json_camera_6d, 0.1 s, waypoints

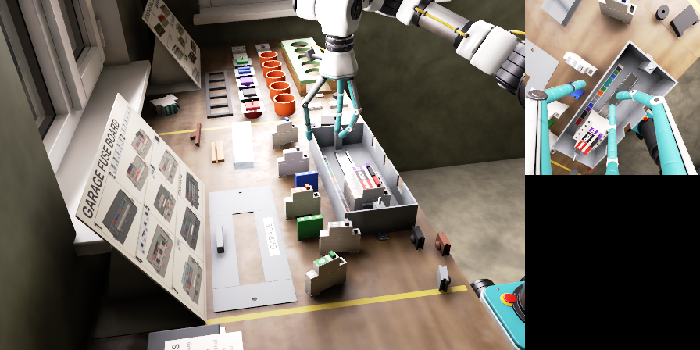R 176 -104 1128, 6 83 56, 97 -18 17, 51, tips 0 -65 199, 13 7 199, -14 7 199. Base. Camera 666, -6 -83 -56
{"arm": {"position": [0.176, -0.104, 1.128], "rotation": [-0.239, -0.531, 0.813, 0.969, -0.178, 0.169], "gripper": 0.051, "thumb": [0.000, -0.065, 0.199], "index": [0.013, 0.007, 0.199], "middle": [-0.014, 0.007, 0.199]}, "base": [0.000, 0.000, 0.000]}

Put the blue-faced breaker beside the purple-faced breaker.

{"arm": {"position": [0.126, -0.148, 1.191], "rotation": [-0.334, -0.512, 0.791, 0.941, -0.229, 0.249], "gripper": 0.051, "thumb": [0.000, -0.065, 0.199], "index": [0.013, 0.008, 0.199], "middle": [-0.014, 0.008, 0.199]}, "base": [0.000, 0.000, 0.000]}
